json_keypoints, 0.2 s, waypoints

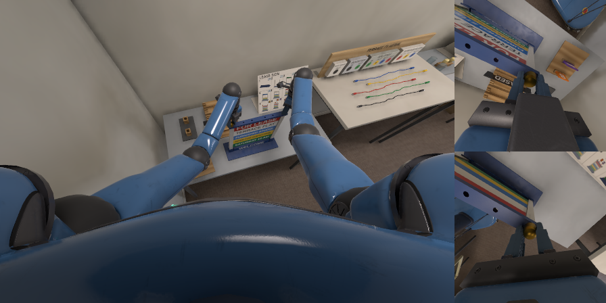R 670 -356 349, -1 0 -100, 84 -54 -1, 27. L 588 -38 351, 0 -1 -100, -55 83 -1, 27. Base. Camera 92 -2 1039, 43 -1 -90, -3 -100 0
{"right": {"points": [670.2, -356.3, 468.9, 650.0, -343.5, 349.0, 689.0, -368.9, 348.7]}, "left": {"points": [587.2, -37.0, 470.8, 574.5, -18.1, 350.6, 600.6, -57.2, 351.0]}, "base": [0.0, 0.0, 0.000]}

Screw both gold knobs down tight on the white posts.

{"right": {"points": [671.9, -357.2, 469.5, 663.6, -351.4, 349.5, 679.9, -363.1, 349.5]}, "left": {"points": [585.7, -35.7, 470.2, 584.5, -26.6, 350.1, 587.0, -46.4, 350.2]}}
